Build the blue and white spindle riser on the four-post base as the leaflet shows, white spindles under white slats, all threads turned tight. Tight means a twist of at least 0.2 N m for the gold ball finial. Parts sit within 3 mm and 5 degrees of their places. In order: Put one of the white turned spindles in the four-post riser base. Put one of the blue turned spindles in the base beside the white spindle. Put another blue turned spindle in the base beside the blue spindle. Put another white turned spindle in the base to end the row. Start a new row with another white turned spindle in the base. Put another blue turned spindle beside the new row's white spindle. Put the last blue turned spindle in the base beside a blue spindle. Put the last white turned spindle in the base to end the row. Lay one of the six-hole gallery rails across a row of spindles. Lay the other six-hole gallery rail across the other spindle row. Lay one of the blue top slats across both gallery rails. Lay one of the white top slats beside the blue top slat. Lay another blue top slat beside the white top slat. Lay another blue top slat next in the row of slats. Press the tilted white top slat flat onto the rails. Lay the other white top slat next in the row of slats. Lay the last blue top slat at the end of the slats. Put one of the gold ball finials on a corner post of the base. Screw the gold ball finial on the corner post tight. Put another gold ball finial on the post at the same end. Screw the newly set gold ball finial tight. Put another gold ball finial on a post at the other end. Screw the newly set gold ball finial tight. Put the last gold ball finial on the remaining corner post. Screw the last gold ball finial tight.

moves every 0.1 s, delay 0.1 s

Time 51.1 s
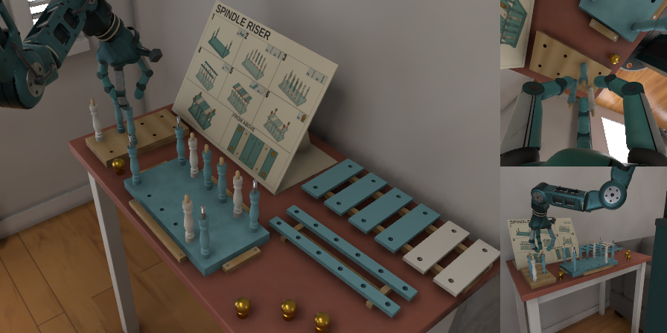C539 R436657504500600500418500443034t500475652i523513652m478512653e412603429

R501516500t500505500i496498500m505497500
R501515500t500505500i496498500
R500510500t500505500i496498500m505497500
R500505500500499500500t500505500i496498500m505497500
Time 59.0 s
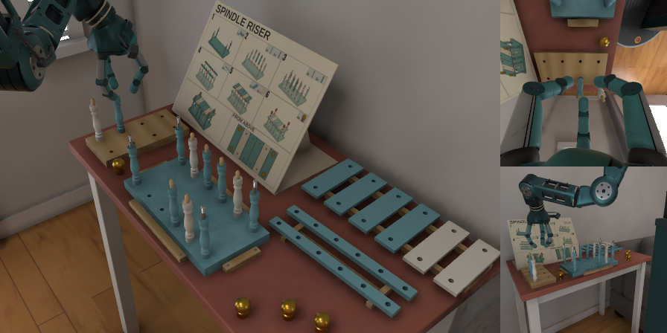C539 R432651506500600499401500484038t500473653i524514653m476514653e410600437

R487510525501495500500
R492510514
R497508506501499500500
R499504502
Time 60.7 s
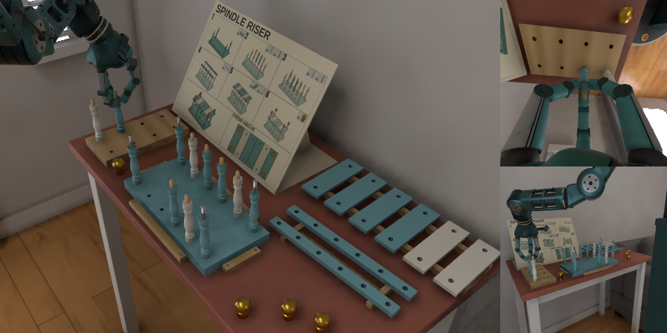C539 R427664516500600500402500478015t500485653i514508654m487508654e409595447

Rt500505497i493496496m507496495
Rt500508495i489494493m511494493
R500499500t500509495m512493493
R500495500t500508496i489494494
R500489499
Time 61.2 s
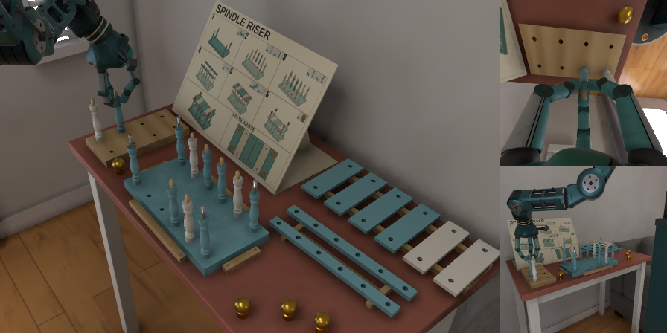C539 R427664516500600500402500478013t500486652i514508652m488507652e409595447

R502481497
R505476495500501500500
R511475489500502500500
R518478481500503500500
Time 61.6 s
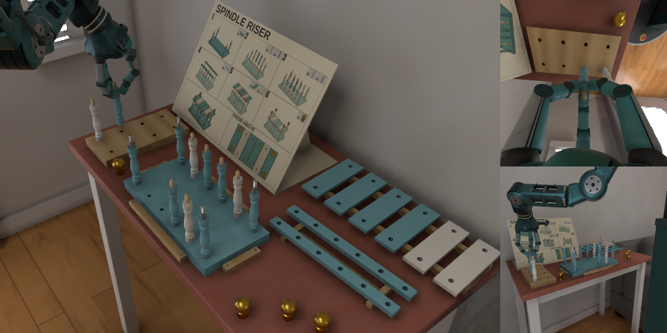C539 R429656515500600501402500479013t500486652i514508652m488507652e410597444

R525487473499503500500
R531495467499504500500
R535500463500505500500
R535502461500505500500
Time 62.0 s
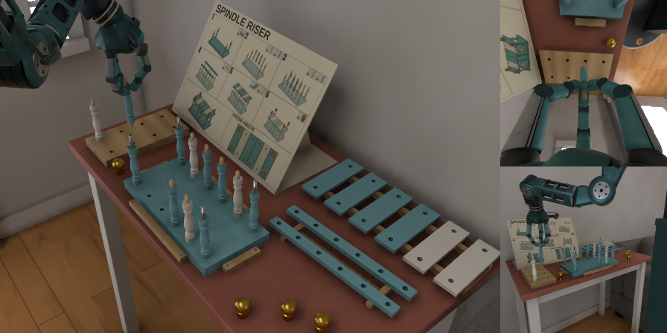C539 R440651502500600500401500484013t500486652i514508652m488507652e413602433

R532503459500505500500
R528503458499505500500
R521503455499505499500
R515502452500505499500
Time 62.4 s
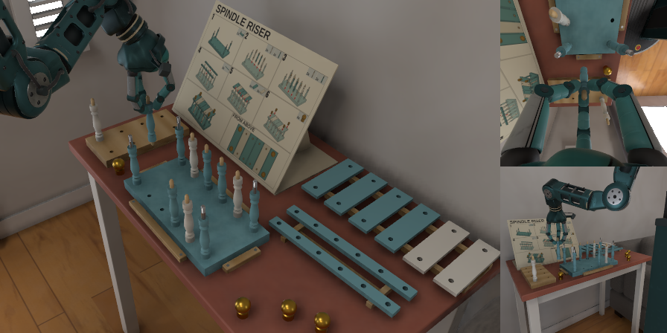C539 R453652485499600500400499492013t500486652i514508652m488507652e414606420

R511502450500505500500
R508503449499505500500
R506505450499505499500
R505507454500504499500
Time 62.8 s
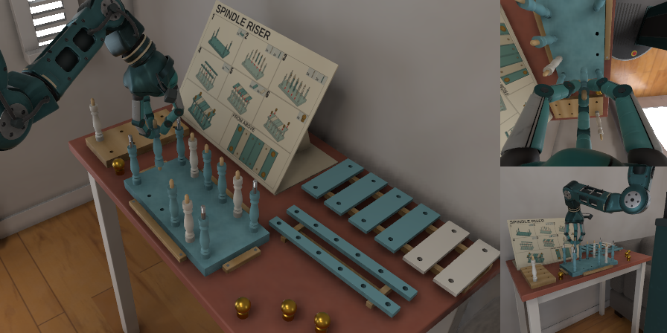C539 R458653463500600500400500499013t500486652i514508652m488507652e409608404

R504509463500503500500
R503510473499503500500
R502510484
R501509492
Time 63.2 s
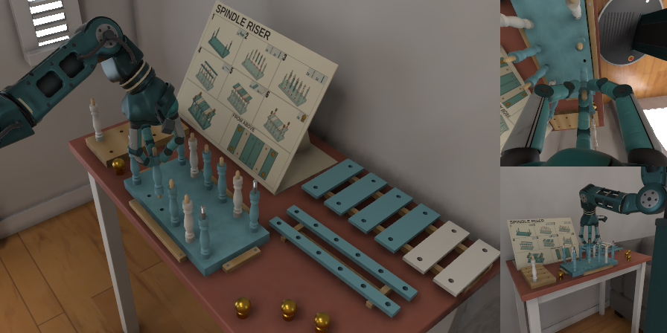C539 R460657448500600500400500504013t500486652i514508652m488507652e403607396

R501505498
hold
hold
hold
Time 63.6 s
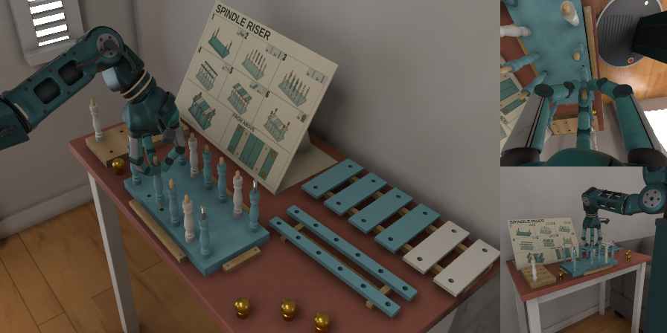C539 R460659447500600500400500504013t500486652i514508652m488507652e403607396

R500501500
R500503501
R501504501
R501504501499500499500
R500504501
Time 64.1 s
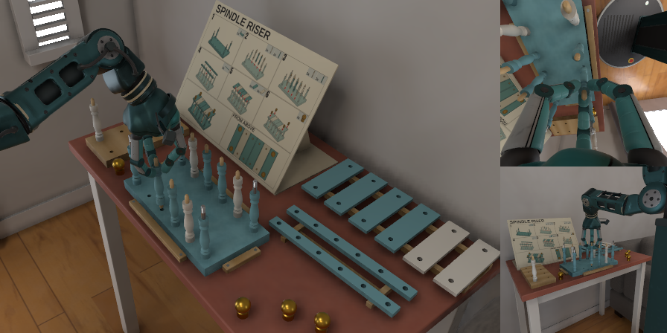C539 R460660448501600499400501504013t500486652i514508652m488507652e403607396

R500504500
R500506500
R500508500
R500508500
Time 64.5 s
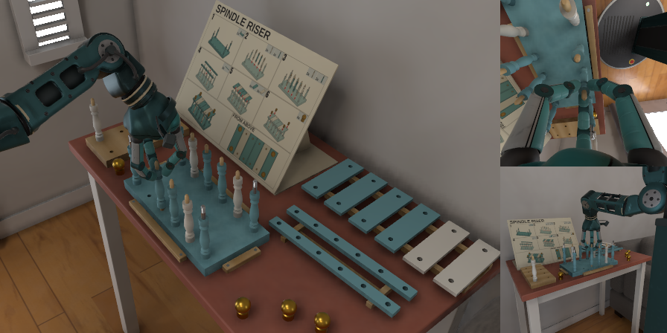C539 R460663448501600499400501504013t500486652i514508652m488507652e403607396

R500506500
R500503500
R500501500
hold
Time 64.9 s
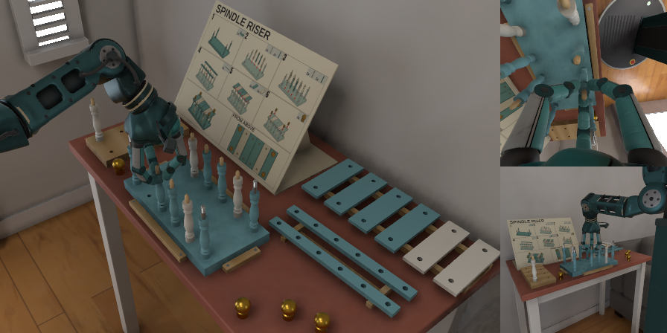C539 R460664448501600499400501504013t500486652i514508652m488507652e403607396

hold
Rt500504498i494497497m505497497
Rt500500501i499500500m501500500
Rt500499500i501500500m499500500
R500500500t500499500i501501500m499501500
R500495500t500498499i502501500m498501500
R500489500t500497500i502501500m498501500
R500479500t500491500i507504500m492504500
R499471502t500491500i508504500m491505500
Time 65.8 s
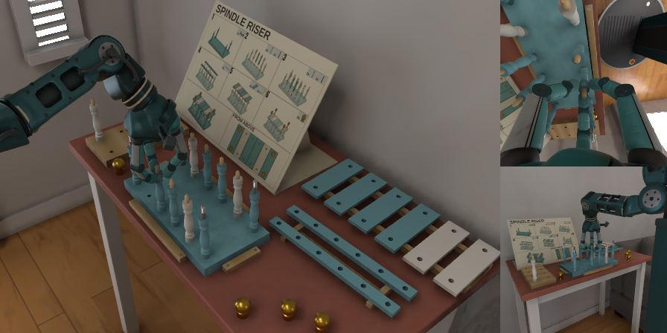C539 R460661448501600499400501504020t500482652i516509653m485509653e403607396

R495467507500499500500t500493500
R490469513500497500500
R484478521500494501500
R479488530500492501500t500499500
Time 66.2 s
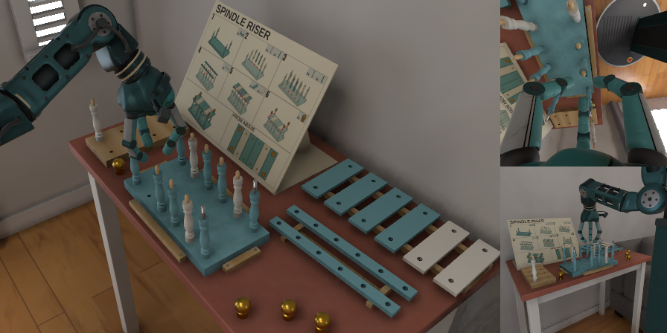C539 R458649450501600499400501502037t500473652i523513653m477513653e405607397

R474497537500491501500
R470502541500490501500
R469505542500490501500
R469505542501490501500
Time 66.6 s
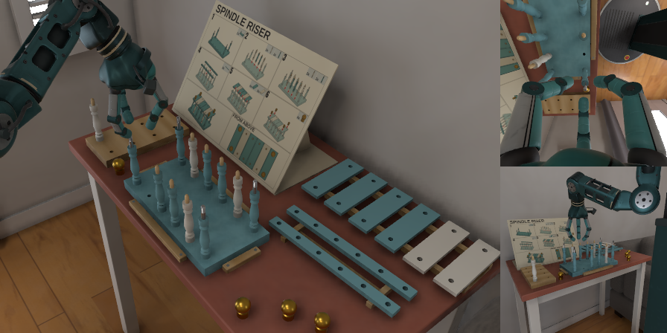C539 R445647468501600499401501487038t500473652i524514653m476514653e409607406

R469505543501489500500
R469505542501489500500
R469505542501489501500
R470505542500490501500
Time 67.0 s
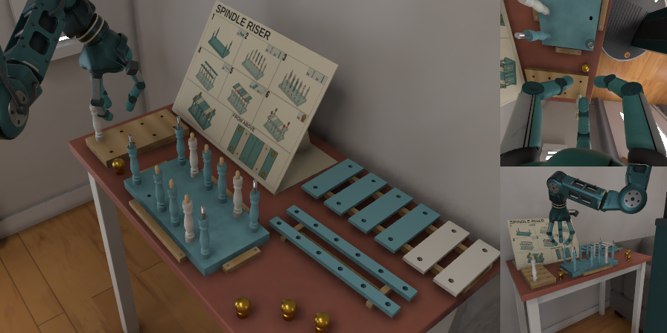C539 R432649486501600500404501471038t500473652i524514653m476514653e409606418

R471506541500490501500
R473508537501491501500
R477510530501493501500
R483511522501494501500
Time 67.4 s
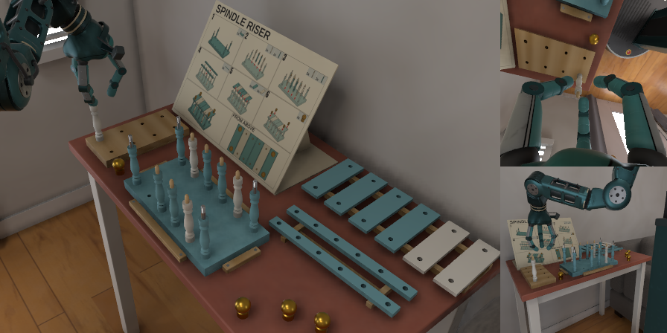C539 R419652503501600499409500458038t500473652i524514653m476514653e406603431

R491510513
R496508505501498500500
R499504502
hold
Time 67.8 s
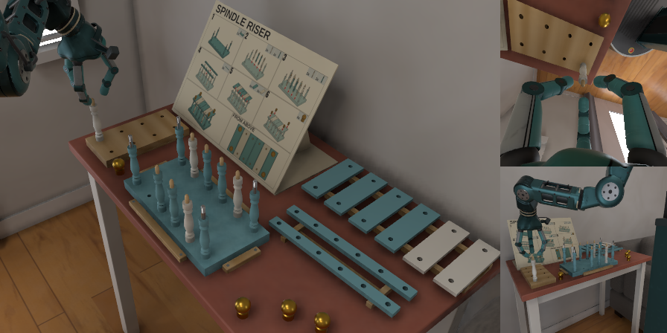C539 R416656508500600500412500453038t500473652i524514653m476514653e405602434

hold
R500500500
R500501500t500503500i497498500m503498500
R500504500t500505500i495497500m505497500
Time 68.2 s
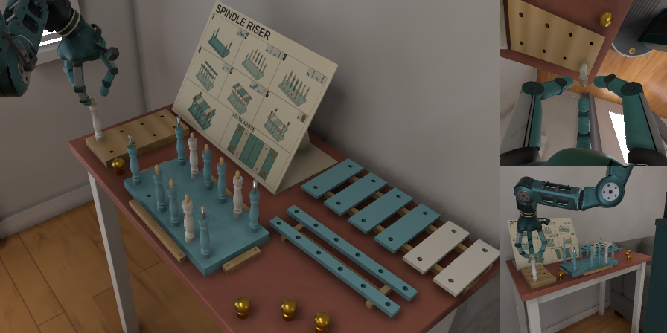C539 R416656508500600500411500453038t500473652i524514653m476514653e405602434

R500507500t500505500
R501513500500501500500t500505500i495497500m505497500
R501517500t500505500i495497500m505497500
R500515500t500505500i495497500m505497500
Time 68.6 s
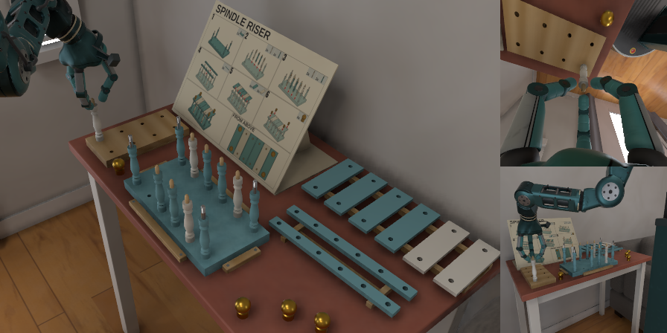C539 R416662508500600500411500454024t500480652i517510653m483510653e405602434

R500510500t500505500i495497500m505497500
R500505500t500505500i495497500m505497500
Rt500505500i495497500m505497500
Rt500502499i496498498m504498498
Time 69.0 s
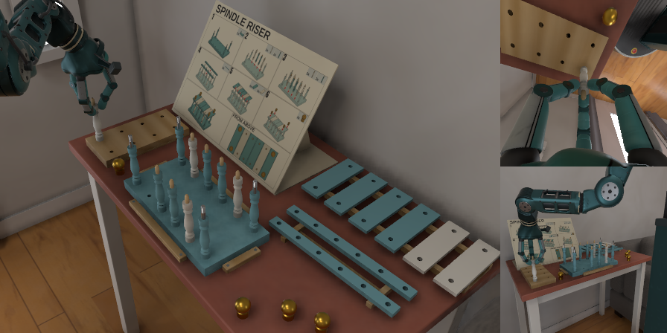C539 R416664508500600500411500454015t500484653i514508653m486508653e405602434

Rt500505497i492495495m508495495
Rt500508495i488493492m512493492
R500499500
R500494500
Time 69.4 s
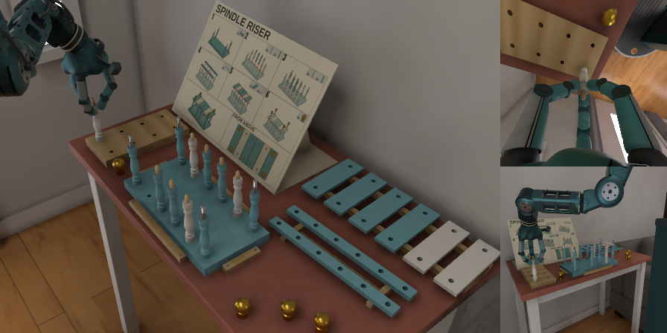C539 R416665508500600500411500454013t500485652i513507652m487507653e405602434

R500488499
R504480499
R509475498
R519474496499499500500
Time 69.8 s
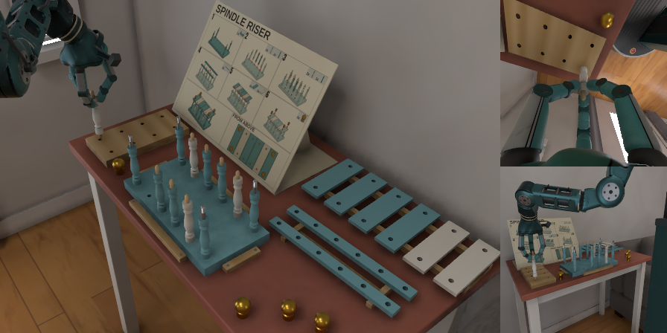C539 R418657507500600500411500454013t500485652i513507652m487507652e406602433

R529477493499498500500
R540485491500498500500
R549493489500498500500
R552498487500497500500
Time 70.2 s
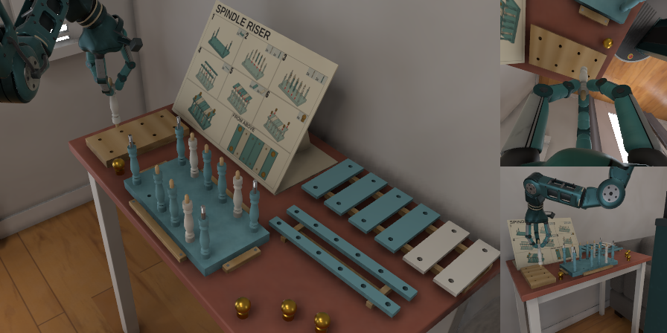C539 R434650504500600500412500452013t500485652i513507652m487507652e411603430

R551499485500497500500
R542499478500497500500
R532499471
R518499461500498499500
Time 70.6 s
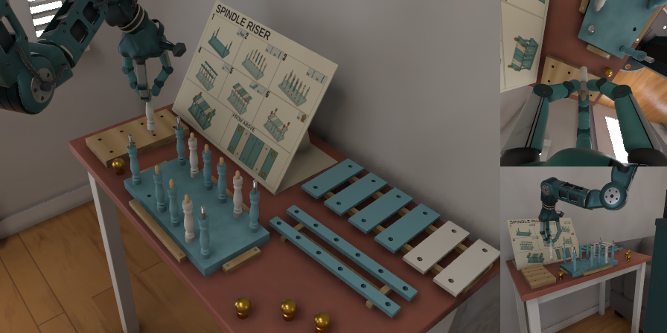C539 R452649495499600500414499448013t500485652i513507652m487507652e416604424

R508499453500497499500
R500499448500497499500
R495500446500498500500
R494506450500498500500
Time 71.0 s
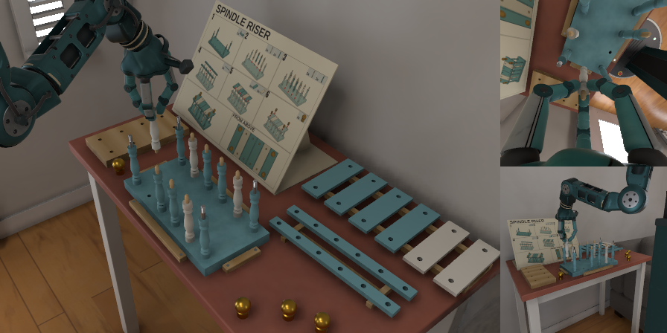C539 R454649473500600500417500445013t500485652i513507652m487507652e410607406

R495511458500498500500
R497516469
R498518479499499500500
R499517489
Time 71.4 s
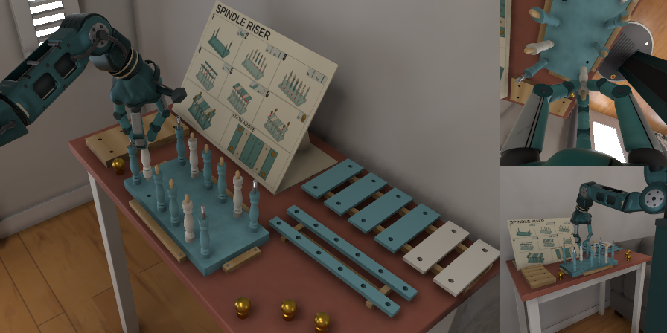C539 R452654459500600501418500443013t500485652i512507652m487507652e403607395

R499513496
R500508500
hold
hold
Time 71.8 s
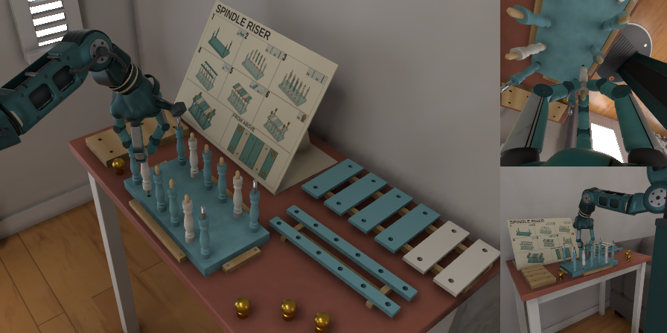C539 R452659458500600500418500443013t500485652i512507652m487507652e401607392

hold
R500501500
R500502500501500500500
R501503500
R501504500
R500504500
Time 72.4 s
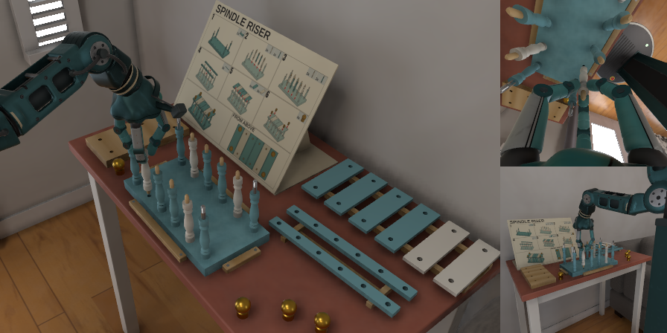C539 R452660458500600501418501443013t500485652i512507652m487507652e401607392

R500504500
R500506500
R500508499
R500508499
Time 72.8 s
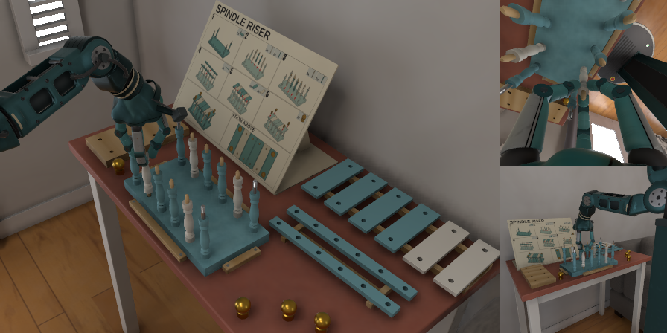C539 R452662458500600501418501443013t500485652i512507652m487507652e401607392

R500506500
R500504500
hold
hold
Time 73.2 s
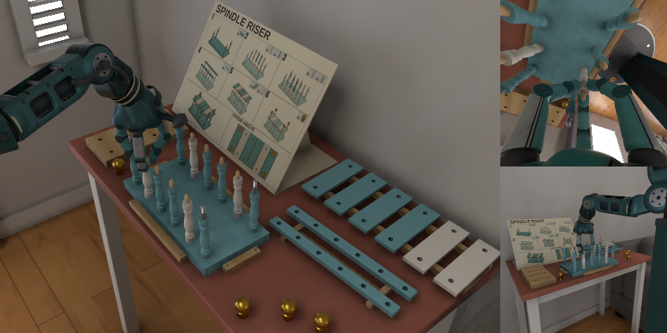C539 R452664458500600501418501443014t500484652i513508653m487508653e401607392

Rt500506498i492495496m508495496
Rt500502499i497498499m503498499
Rt500499500i501500500m499500500
R500499500t500499500
R500495500t500498500i501501500m499501500
R500489500t500498500i502501500m498501500
R500479500t500494500i506503500m494503500
R502470499t500489500i510506500m490506500
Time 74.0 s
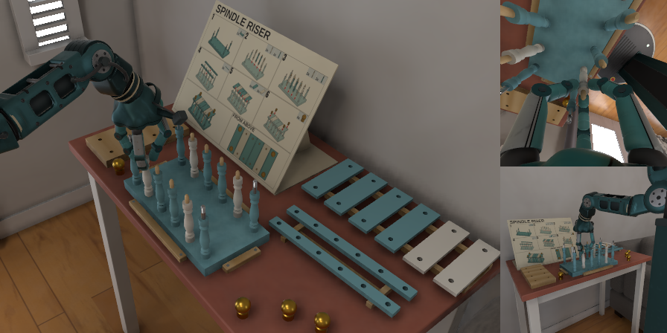C539 R452661458500600501418501443019t500482652i515509653m485509653e401607392

R508467497500502500500t500489500i510506500m490506500
R515469493500505500500
R525477489500508500500
R534487484499510500500
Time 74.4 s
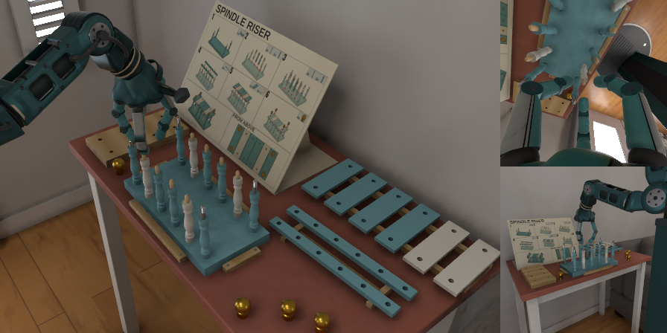C539 R457648455501600502415501447042t500470652i525514653m475515653e402607396

R542496480499512500500
R547502478500513500500
R548503478500514500500
R548503477499514499500
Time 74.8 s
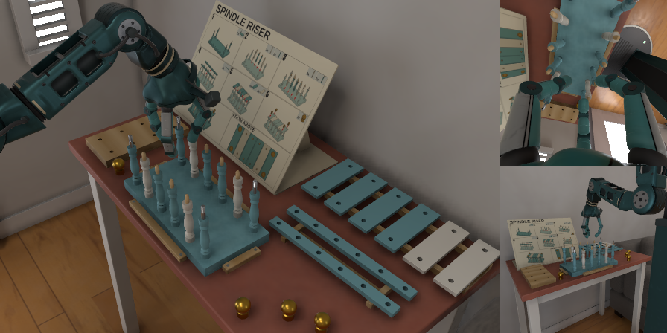C539 R475646447500600501407500463043t500470652i526515653m474515653e409608403

R548504477499514499500
R548504477499515499500
R549504478499515499500
R549504478500514499500
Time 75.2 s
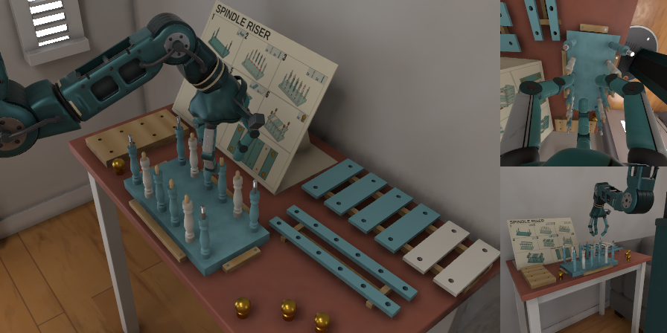C539 R496648437500600501401500484043t500470652i526515653m474515653e422606408

R548504477500514500500
R548503477499514500500
R548503478499514499500
R548504478499514499500
